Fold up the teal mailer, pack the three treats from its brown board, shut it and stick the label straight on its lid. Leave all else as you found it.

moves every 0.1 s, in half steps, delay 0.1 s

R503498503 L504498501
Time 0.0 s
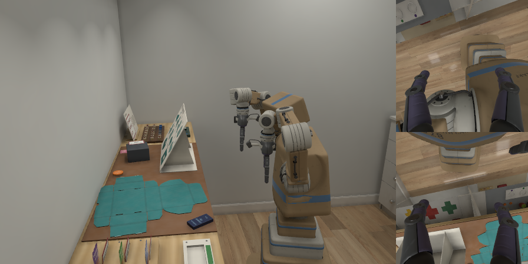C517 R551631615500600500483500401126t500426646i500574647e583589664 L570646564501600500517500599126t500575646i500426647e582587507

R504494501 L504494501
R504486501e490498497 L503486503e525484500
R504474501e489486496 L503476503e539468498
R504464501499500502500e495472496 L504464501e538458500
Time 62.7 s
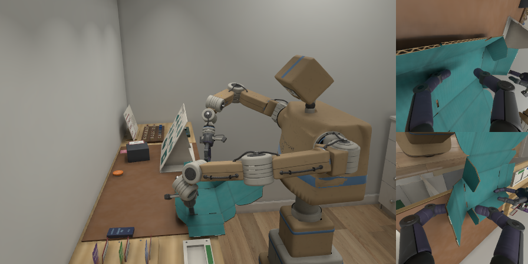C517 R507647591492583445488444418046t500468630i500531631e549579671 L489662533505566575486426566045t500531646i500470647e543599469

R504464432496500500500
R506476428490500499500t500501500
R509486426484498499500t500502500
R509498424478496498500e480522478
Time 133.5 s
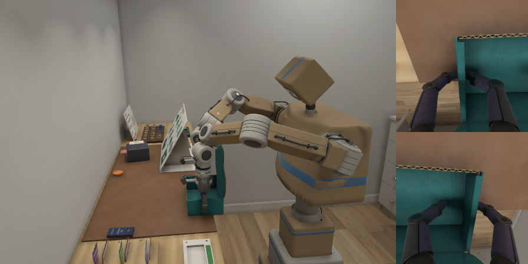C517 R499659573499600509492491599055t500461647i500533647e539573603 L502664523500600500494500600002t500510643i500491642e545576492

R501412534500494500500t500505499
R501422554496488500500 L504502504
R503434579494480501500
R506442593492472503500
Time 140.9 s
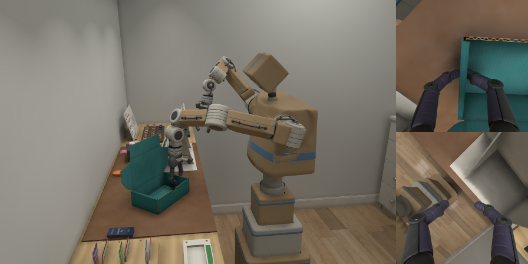C517 R505626659484597480424501565050t500466646i500533647e540550724 L472664579500600500459500409003t500511644i500491644e520581552

L495500494500452500500e501502514
L495502494500456500500i500533478
L497502494500460502500
L497502494500464502500
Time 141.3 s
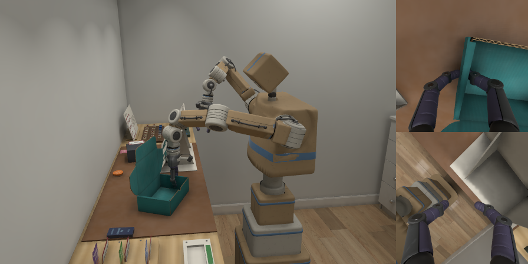C517 R505626660484597480424501565050t500466646i500533647e540550724 L470664578500600500496500400003t500511644i500491644e519582555

L497504492500470500500e499508510
L501504494500482500500
hold
hold
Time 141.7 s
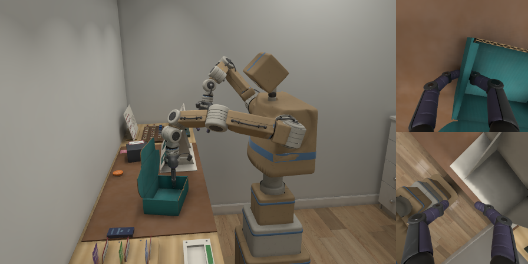C517 R505626659484597480424501565050t500466646i500533647e540550723 L469664577500600500510500401003t500511644i500491644e519583555

L504498498500498500500
L504494498500496500500
L504494496500496500500
L504494498502496500500
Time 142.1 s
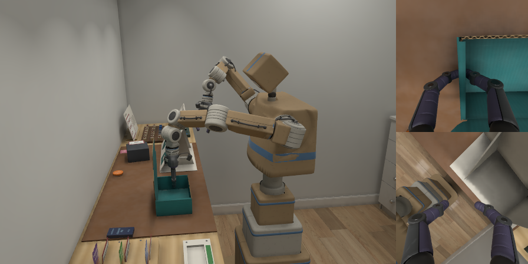C517 R505626659484597480424501565050t500466646i500533647e540550724 L469663577500600500512500401003t500511644i500491644e520582556

hold
L506500499
L506500499500500500500
hold
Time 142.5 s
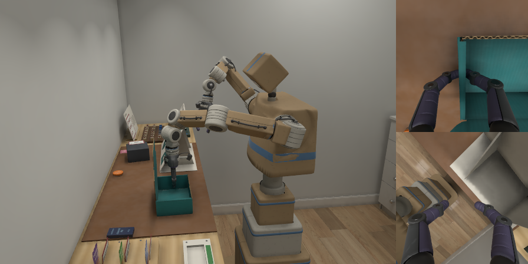C517 R505626659484597480424501565050t500466646i500533647e540550724 L469663577500600501514501401003t500511644i500491644e519583555

hold
Lt500487494i500518491
Lt500499500i500501500
L504498496t500502500i500498500
Lt500504500i500497500
Lt500511500i500489501
Lt500526500i500473501
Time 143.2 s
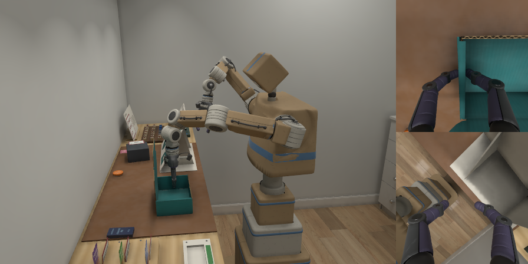C517 R505626660484597480424501565050t500466646i500533647e540550724 L469663577500600501514501401009t500514645i500488645e519583555

Lt500529500i500469501
Lt500520500
Li500489500
hold
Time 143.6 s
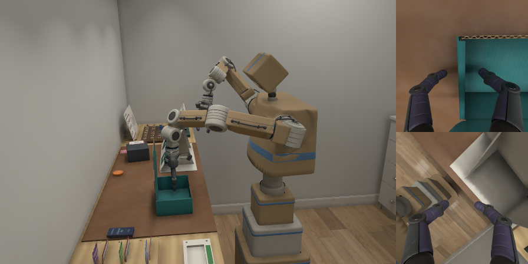C517 R505626659484597480424501565050t500466646i500533647e540550724 L469664577500600501514501401067t500543645i500459646e519583555

hold
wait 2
L504494498
L504492498
L506492499
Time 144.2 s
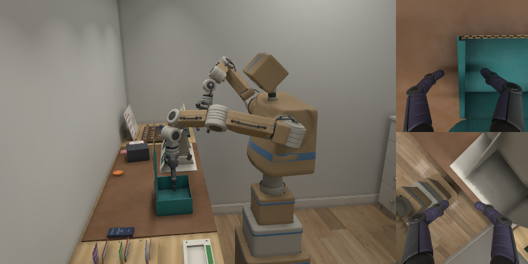C517 R505626659484597480424501565050t500466646i500533647e540550724 L469663577500600501514501401072t500545646i500456646e520583555

L506476499
L504446496e511466513
L506428495500506502500
L509428493500518504500
